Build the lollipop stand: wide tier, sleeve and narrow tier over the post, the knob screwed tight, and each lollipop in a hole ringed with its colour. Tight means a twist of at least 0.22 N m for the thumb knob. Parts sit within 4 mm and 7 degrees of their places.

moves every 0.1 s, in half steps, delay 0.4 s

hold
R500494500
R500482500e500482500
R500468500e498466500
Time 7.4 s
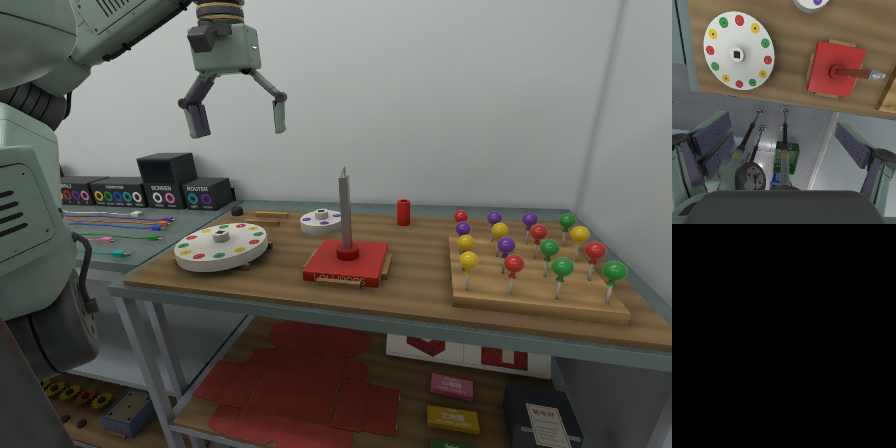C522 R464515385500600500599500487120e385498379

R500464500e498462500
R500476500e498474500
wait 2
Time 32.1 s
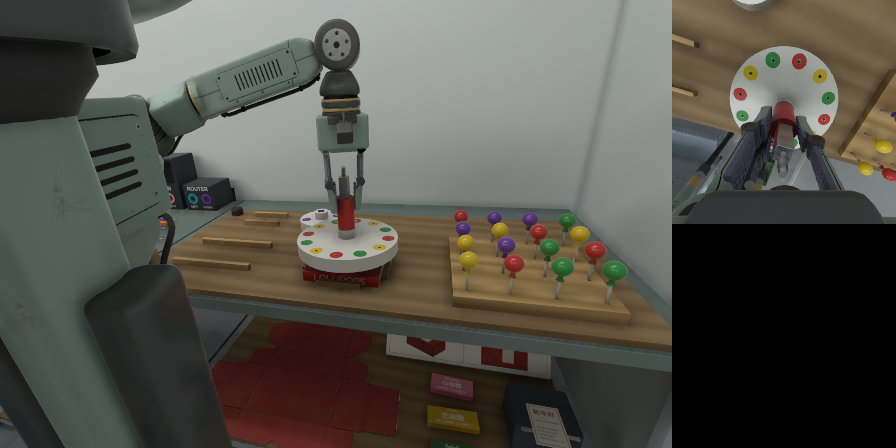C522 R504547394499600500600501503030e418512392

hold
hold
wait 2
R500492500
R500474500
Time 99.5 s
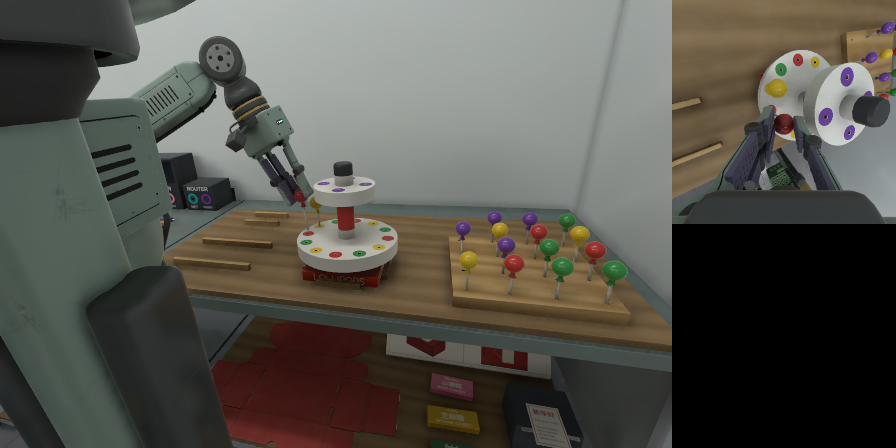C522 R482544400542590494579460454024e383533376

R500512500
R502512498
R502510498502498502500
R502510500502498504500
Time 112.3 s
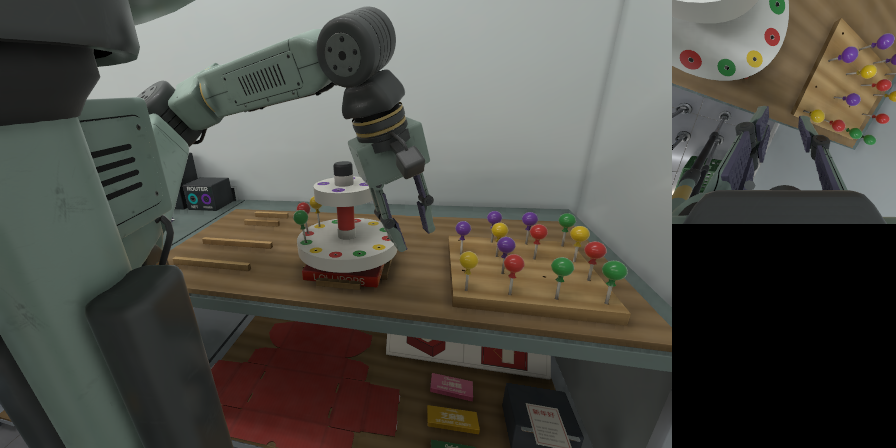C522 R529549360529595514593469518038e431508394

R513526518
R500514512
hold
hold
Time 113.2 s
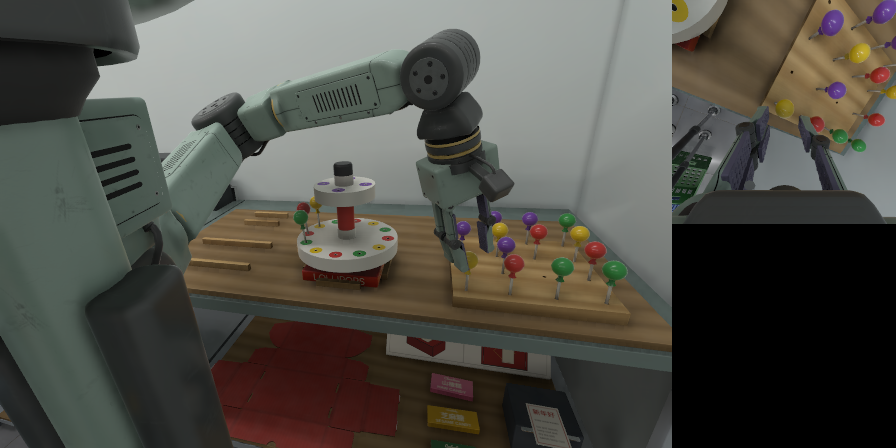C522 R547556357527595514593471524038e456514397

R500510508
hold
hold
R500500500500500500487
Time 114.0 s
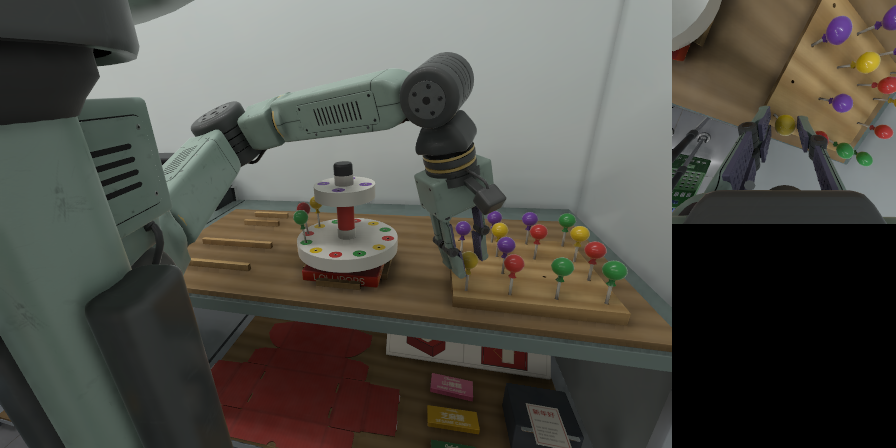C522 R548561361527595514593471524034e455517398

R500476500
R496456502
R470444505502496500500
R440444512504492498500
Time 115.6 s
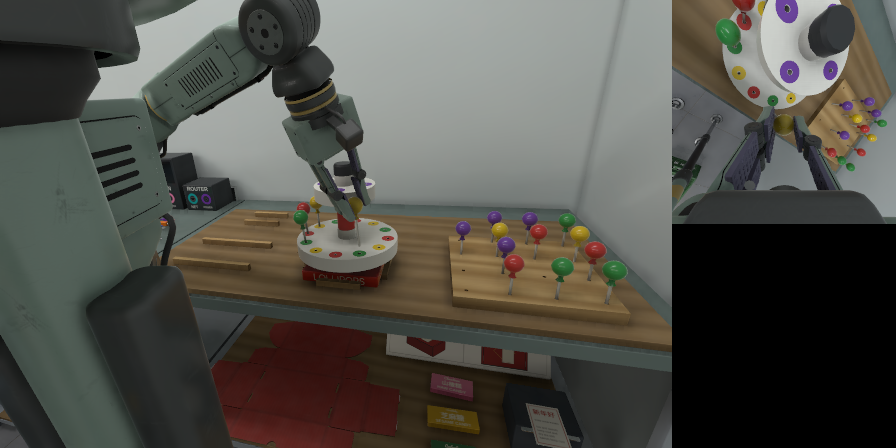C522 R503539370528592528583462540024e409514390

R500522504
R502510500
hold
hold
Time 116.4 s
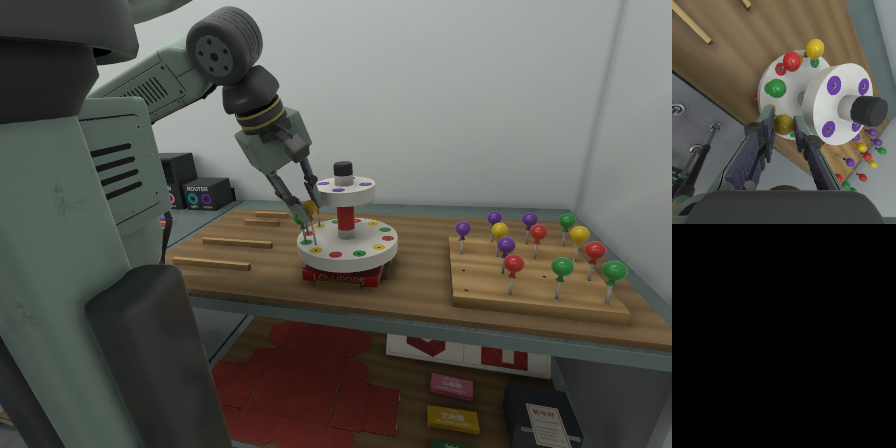C522 R488543378526591533579460547024e390519379

R498508498502500502500
R498510500
R500510500
R500512500
R500512500
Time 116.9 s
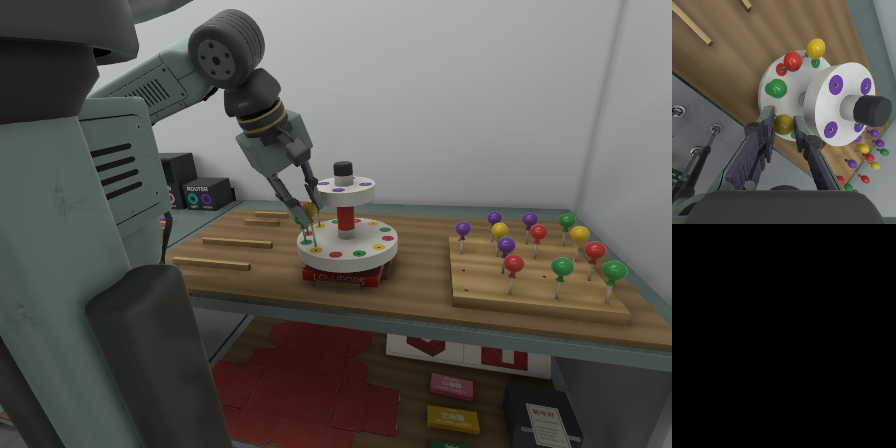C522 R488544378525591534579461546024e390519379

R500512502
R502510502498500502500
R502510502496500502500
R502510500
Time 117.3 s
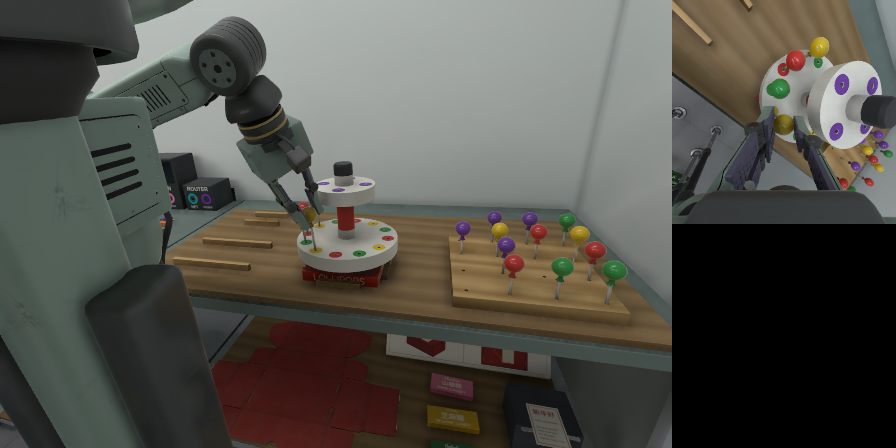C522 R488546378525590535580461546024e390519379

R502512500498500502500
R500512500
R500508502
hold
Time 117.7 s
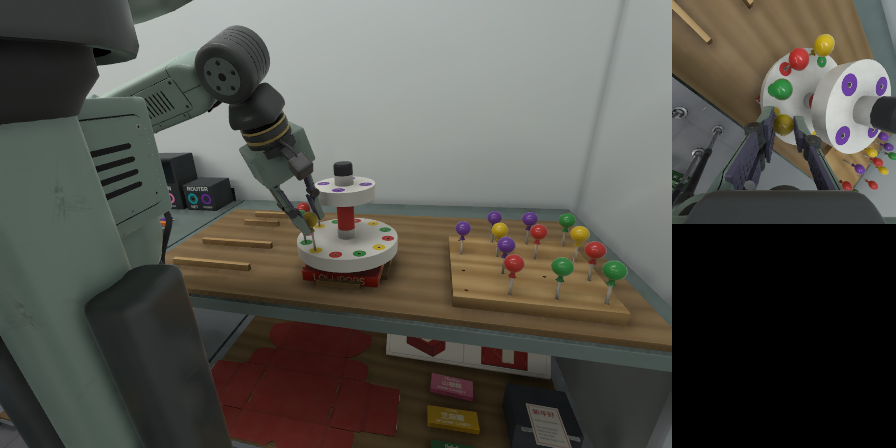C522 R488548378524591534580462546024e390520379

R500500500
hold
hold
hold
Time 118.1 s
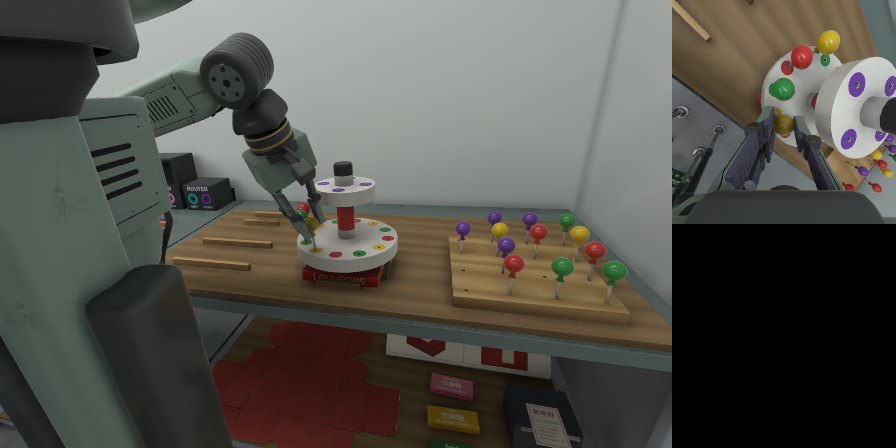C522 R488550379523591533580463547024e390521380

hold
hold
R500500500500500500511
hold
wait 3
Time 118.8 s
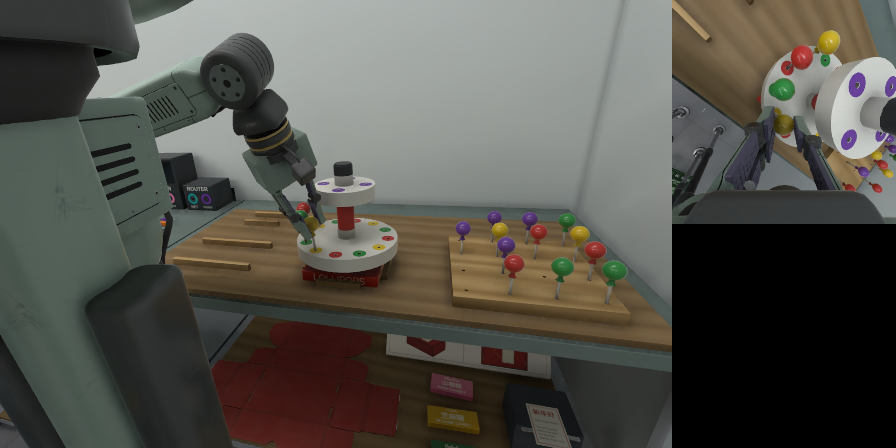C522 R488550379523592533580463547024e390520380

hold
R498490496
R494474490
R503464478498498500503
R531470461496496500500
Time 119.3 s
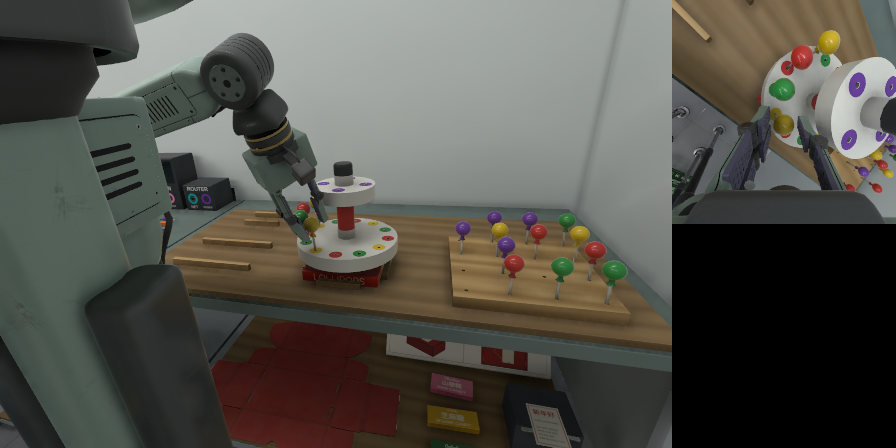C522 R488550379523592533580463547035e390520380

R562484450496494502500
R584500451496492502500
R594508458494492500500e618450543
R601510464494494498500e636480555
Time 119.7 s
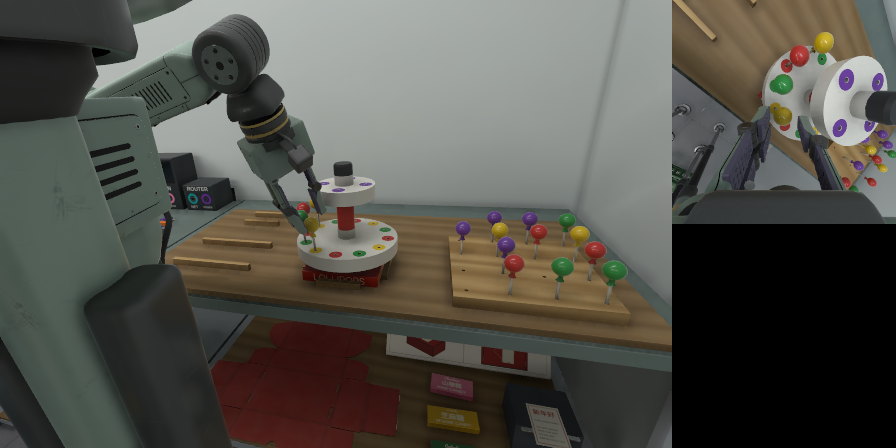C522 R488545376523592533580463548037e391518379

R605510470494494500500e644498554
R605508474494492500500e644508542
R607508476494492500500e635504527
R607512476494492500500e624494509
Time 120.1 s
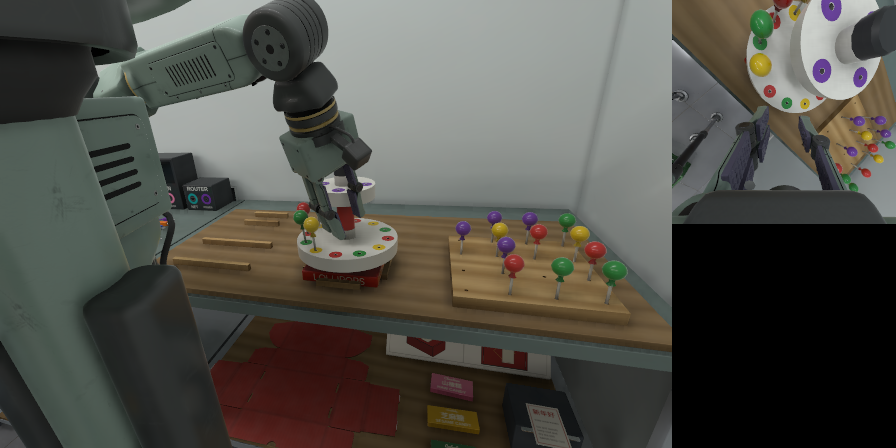C522 R506545366520593531578466553038e410503384

R603512476496494500500e620510505
R603512476496494498500e618518499
R603512474496494498500e610508488
R605510474496492500500e603496476
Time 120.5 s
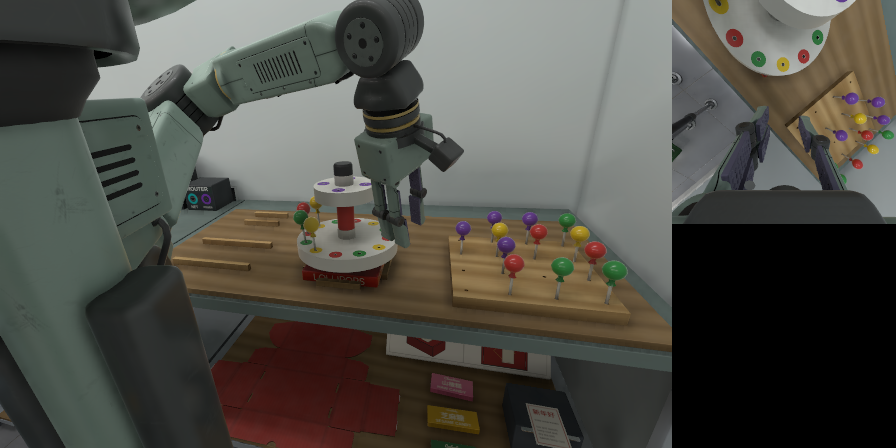C522 R528547360517595528575469559038e440503393

R599510476496494500500
R591518484496494498500
R570526495496496498500
R530530509
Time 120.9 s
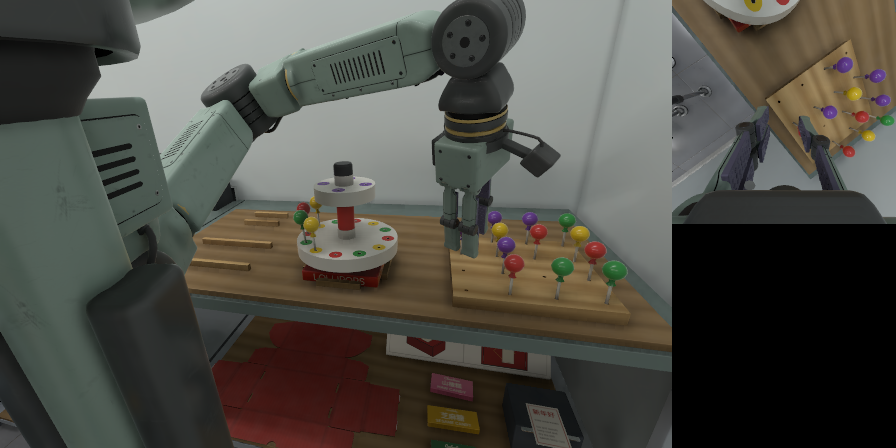C522 R549549354515596525572472563038e464504391

R505526516
R494514512
hold
R500500500
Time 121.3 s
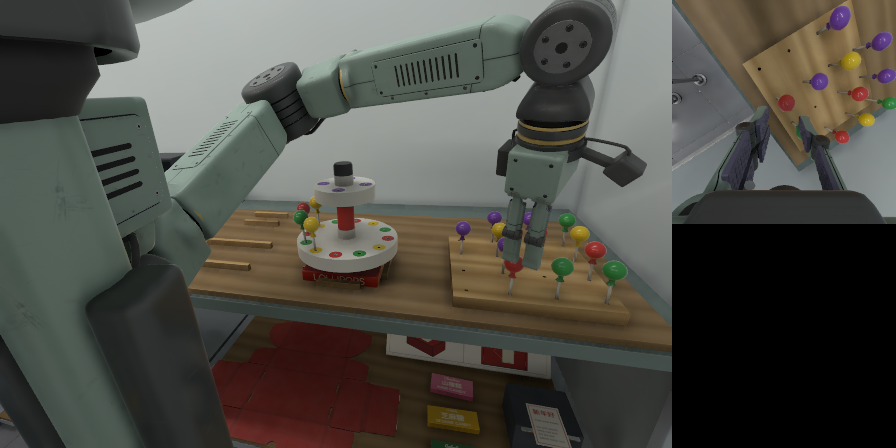C522 R565553351513596523570474567038e481504386

hold
R498506506
R493520514500498500500
R491528520500498500496
R493526518
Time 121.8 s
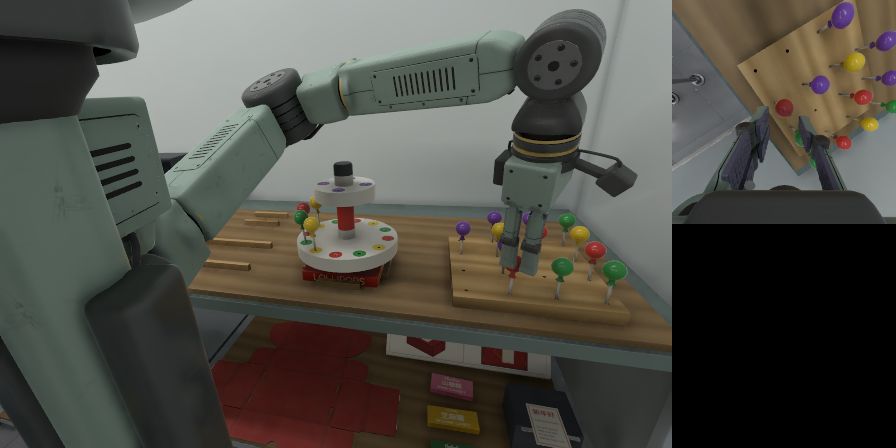C522 R565555353514596523570474567038e481506387

R496516510
R498508504
R498502502
hold
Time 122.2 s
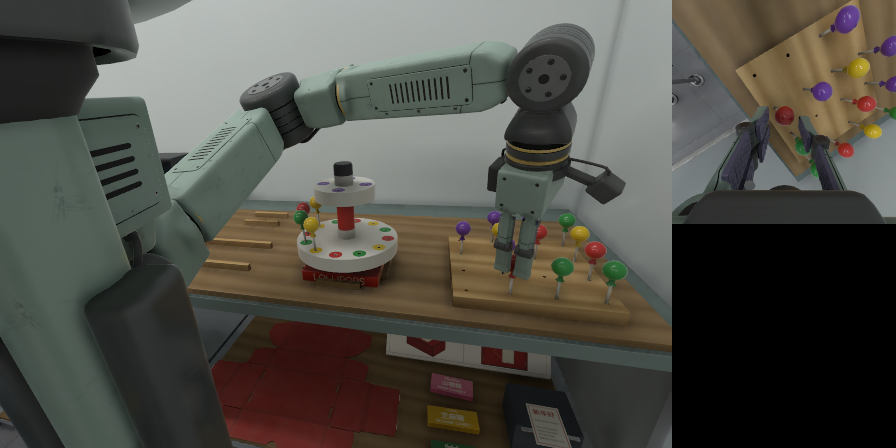C522 R564559355514596523569474568038e479508389

R500500500500500500487
R500500500
hold
hold
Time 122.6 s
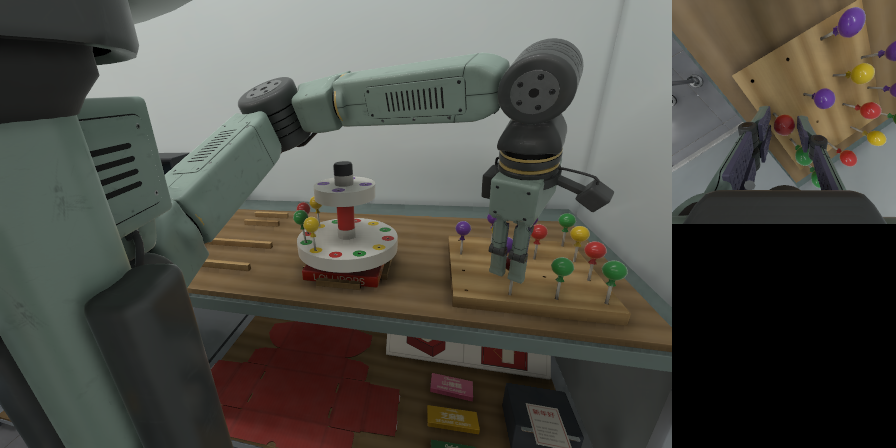C522 R563561357514596523569474567034e478509390

R500490500
R500468500
R484450505502496500500
R454444512504490500500
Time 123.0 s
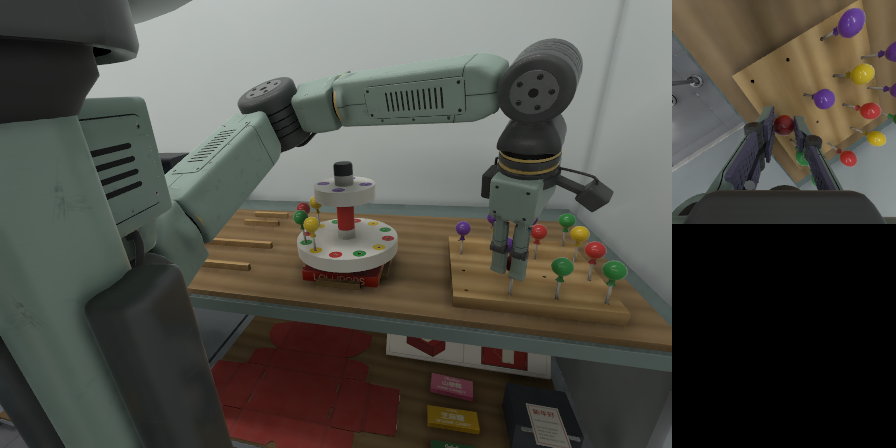C522 R563561357514596523569474567024e478509390

R421450517506482498500
R399462522506476498500e414476511
R387472522506474500500e406482512
R385474524506474500500e404482504
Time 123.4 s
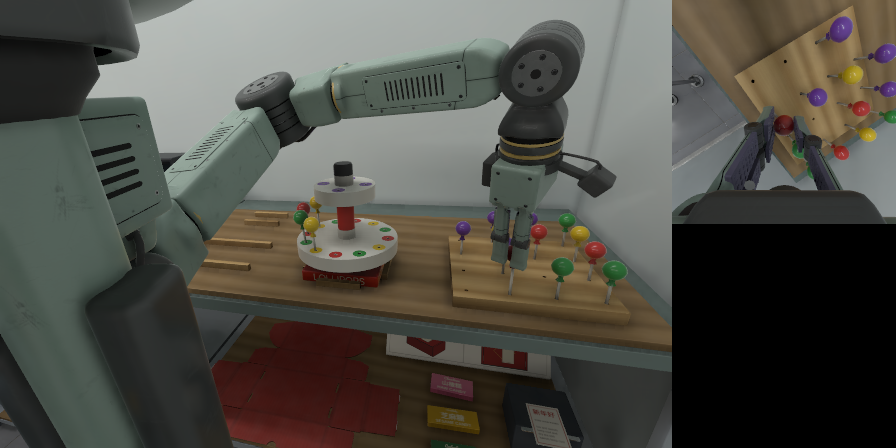C522 R562555357514596524568473568024e477506389

R385474522508474500500e402482498
R383476525508472502500e400486494
R383478525508472502500e402492490
R383476525508472502500e399496488
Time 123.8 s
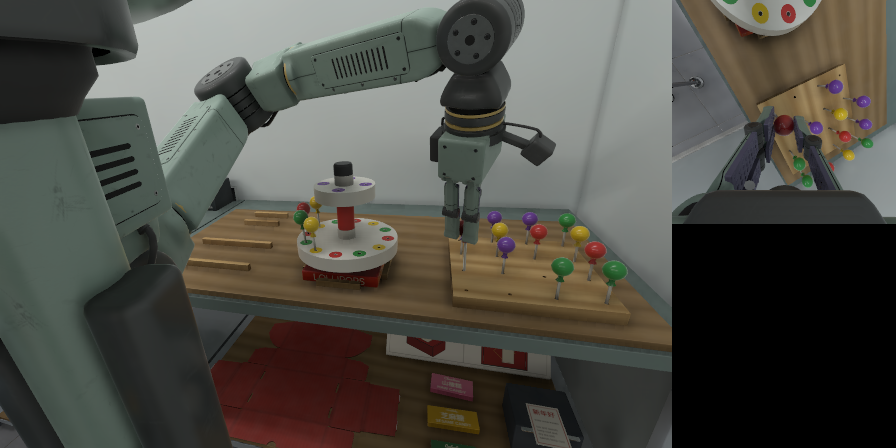C522 R543547361512595530557469576024e460501391

R389480522508474502500e403502484
R397486524506474502500e411508483
R421502521504480502500
R456518514
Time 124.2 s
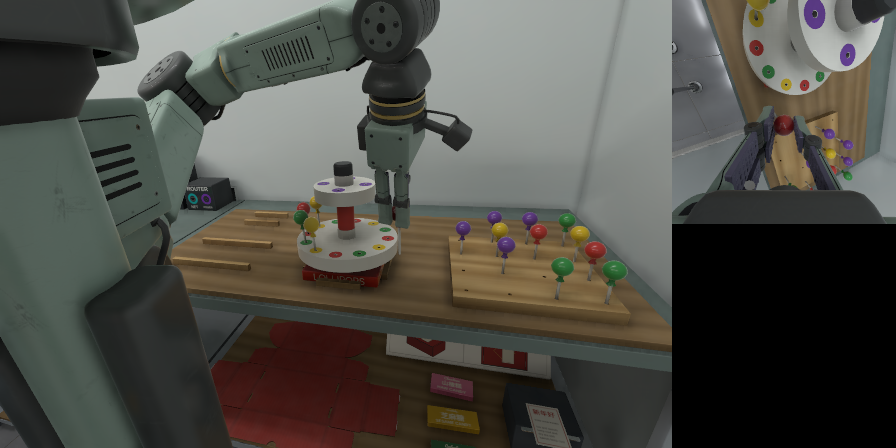C522 R520542367507593537542464583024e439498390

R486528507
R500518502500498502500
R502506500
hold
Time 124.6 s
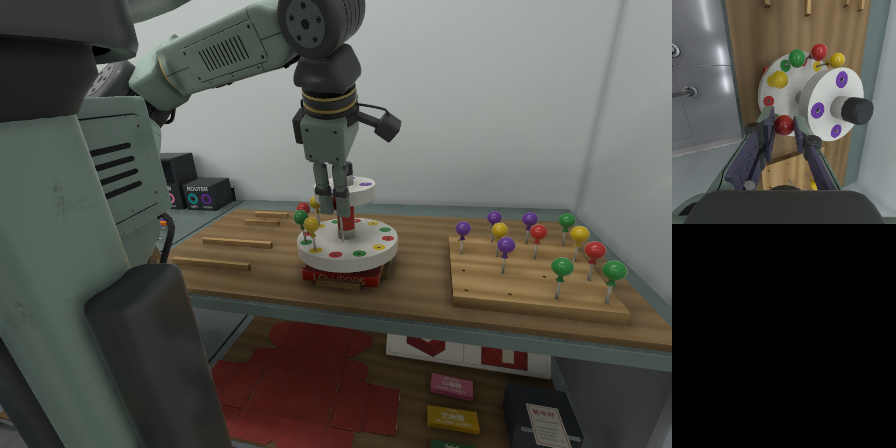C522 R499539372501591542527460587024e421500388

hold
R500502500
R500504500
R498506500502500498500
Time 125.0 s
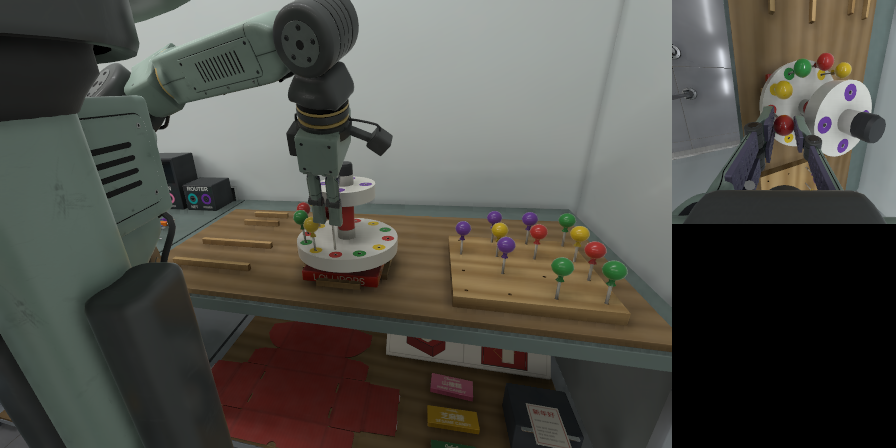C522 R498543372499591542526460588024e419501388

R498508500
R500510500
R500510500
R500510500
R500510500
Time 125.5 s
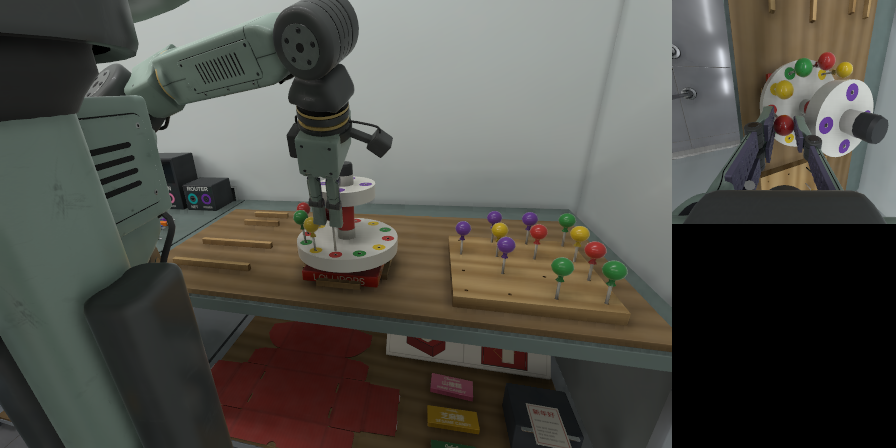C522 R498544372499591542526460588024e419502388

R500512502498500500500
R502512502
R500512502496500502500
R500510502
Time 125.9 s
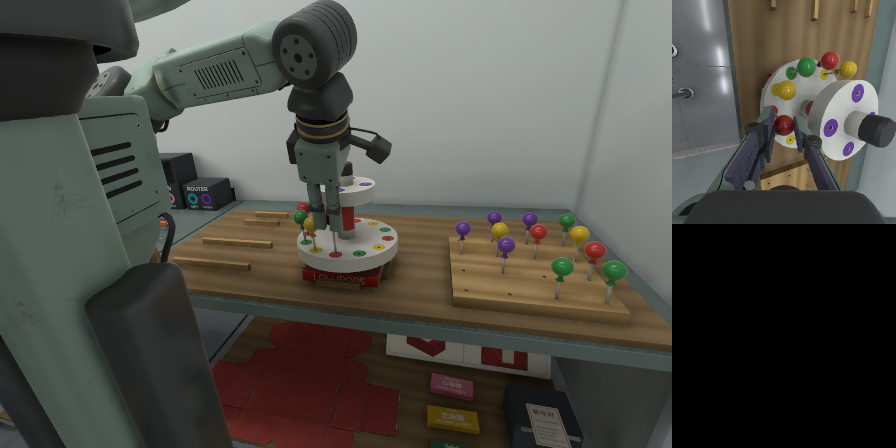C522 R498546372500591543526459588024e419502388

R500510502
R502510502498500500500
R500510502
R500508500
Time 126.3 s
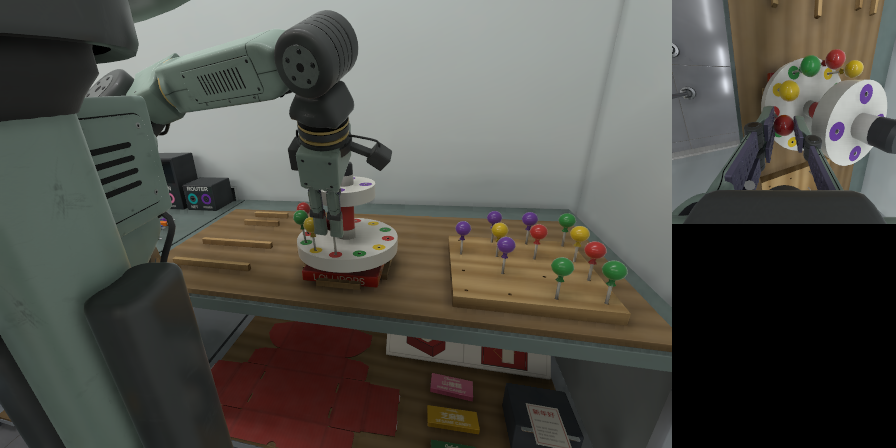C522 R498548373499591541526460588024e419504389

hold
hold
hold
R500500500500500500500
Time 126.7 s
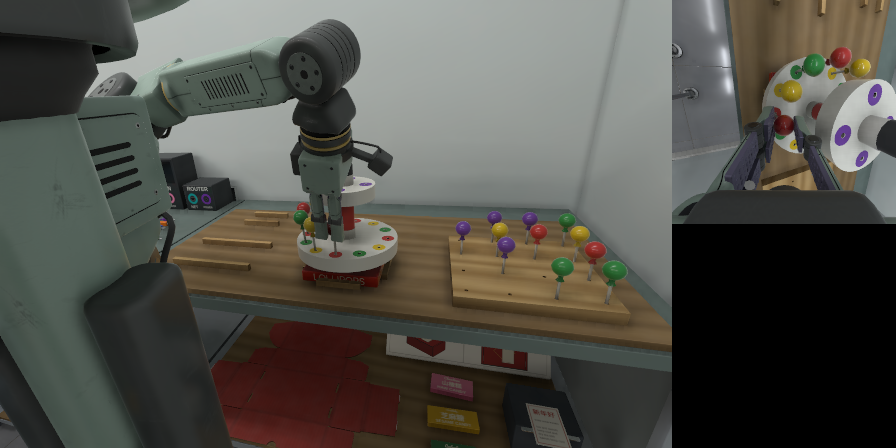C522 R498550373498592540526462589024e419505389

hold
hold
hold
R500500500500500500511
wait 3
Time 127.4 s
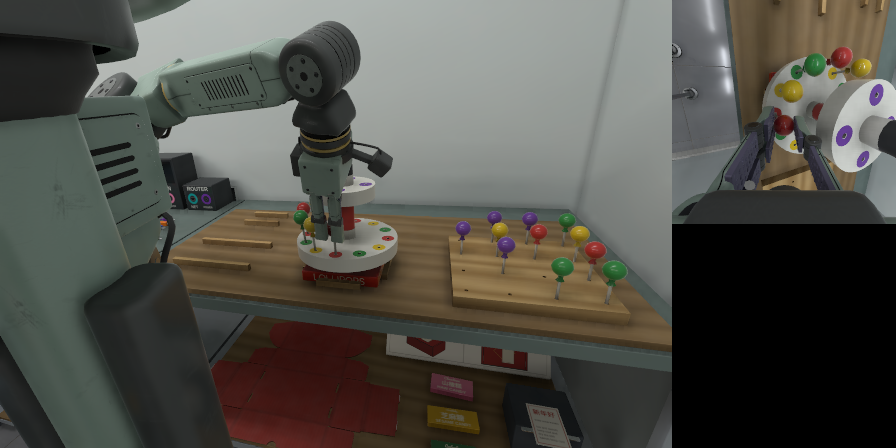C522 R498550373499592540526462589024e419505389

R500494498
R500478490
R511466482498502500503
R545470474496502500500
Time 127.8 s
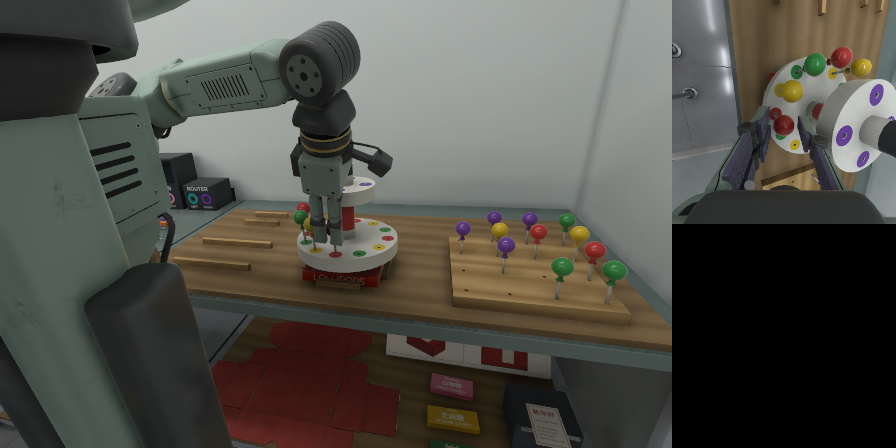C522 R498550373499592540526462589035e419505389

R579482471496500500500
R601496470496500500500
R607506474496500500500e625494515
R611512474494500500500e631516519
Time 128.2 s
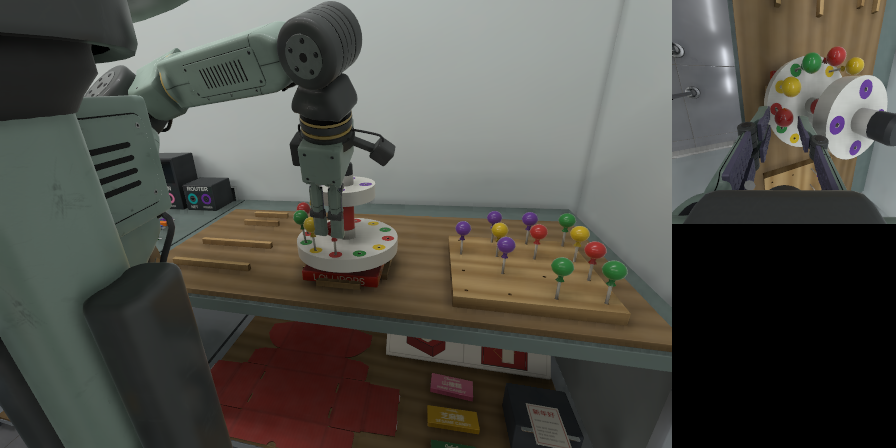C522 R499545370499592539527462589037e420502389

R611512474494500500500e624512505
R611510474496500500500
R609508474496502498500
R609510474494502498500
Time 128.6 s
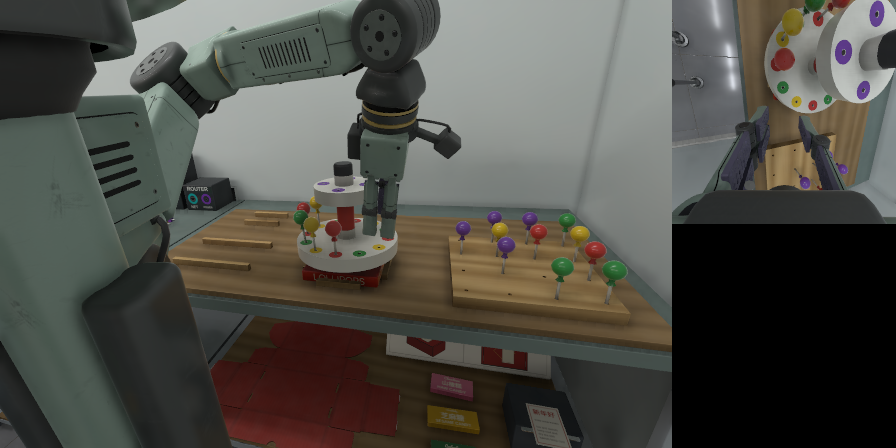C522 R519545364498593536527465590038e441496389

R609512474
R611512474496500498500
R609512476494502498500
R611512476494502498500
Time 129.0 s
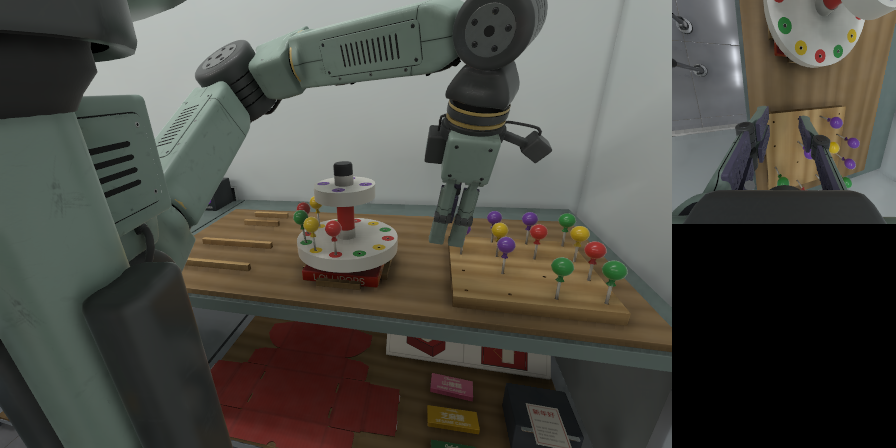C522 R542547358497594533527469591038e466496387

R609512476496500498500
R599516478496500498500
R579522485496502500500
R536530501
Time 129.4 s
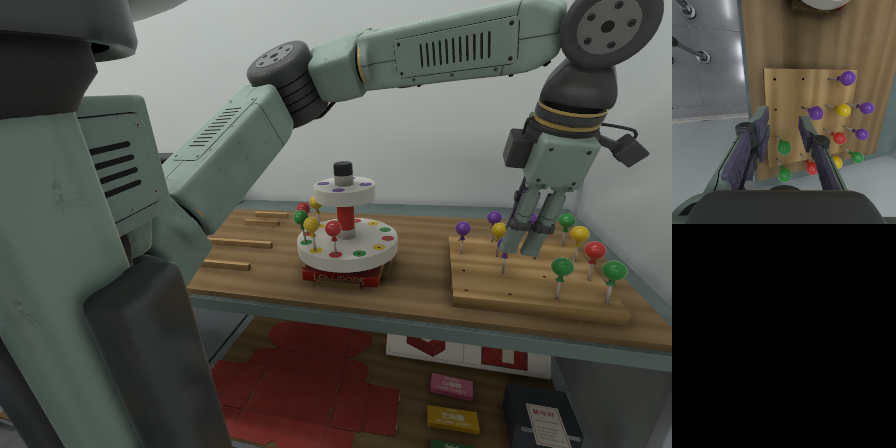C522 R565549353497596529528473592038e486498380

R502530510
R490520510
R496508504500500498500
hold
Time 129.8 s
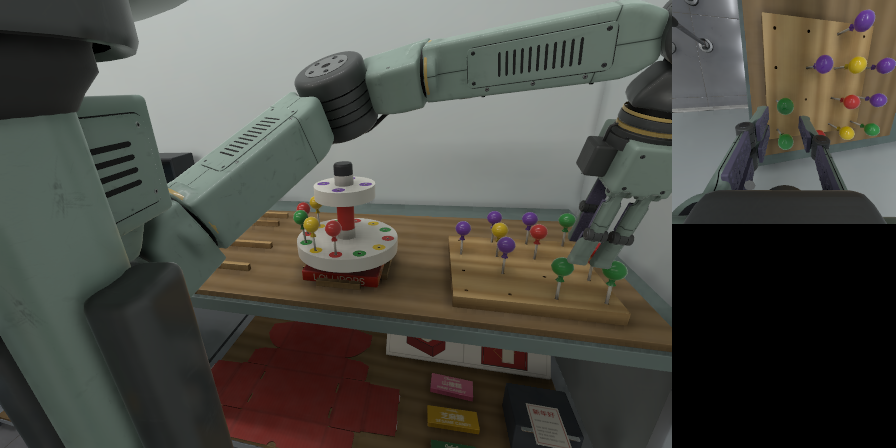C522 R583552348496596526528476593038e503503370

hold
R490514508
R485526515500498500496
R483528515
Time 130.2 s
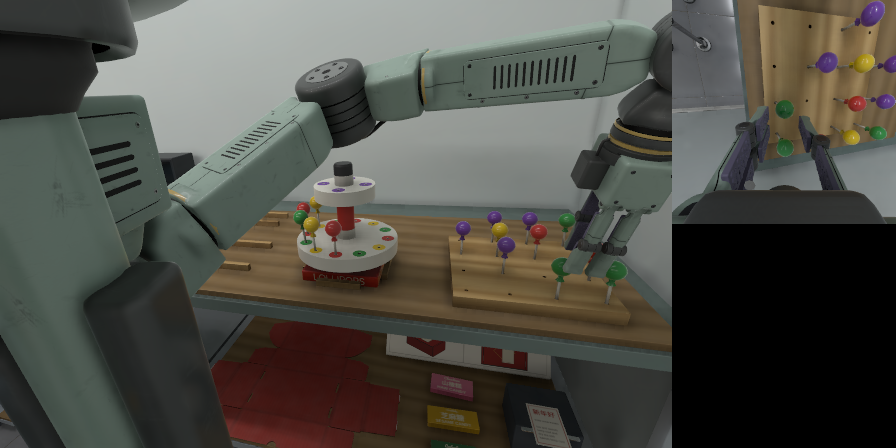C522 R582556350497596526528476593038e503505372

R488518508
R494510502
R498504502
hold
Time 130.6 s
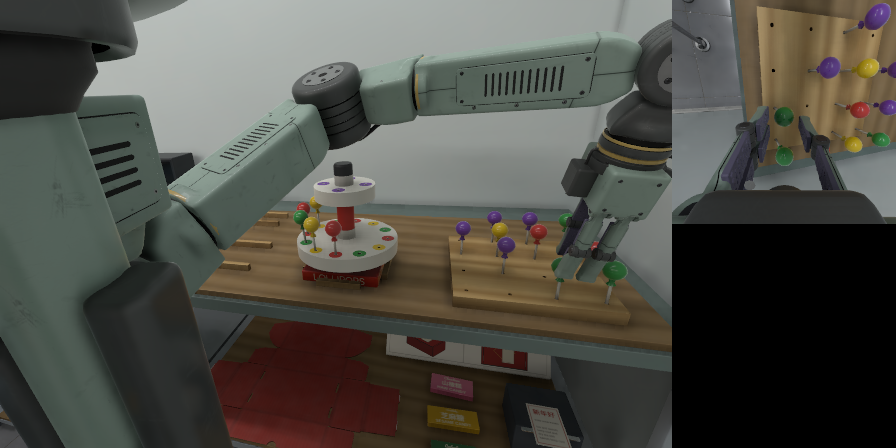C522 R580559352497596526527476593036e501506374

R500500500500500500487
hold
R500500500
hold
R500496500
